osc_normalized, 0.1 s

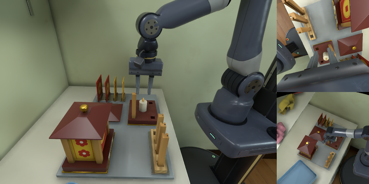R 465 -1 216, 1 -1 -100, 99 -15 1, 32. Base. Camera 563 449 477, -15 -85 -50, -99 15 4

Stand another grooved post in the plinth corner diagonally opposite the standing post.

[-0.057, 0.122, -0.004, 0.004, 0.001, -0.007, 0.41, 0.000, 0.000, 0.000]
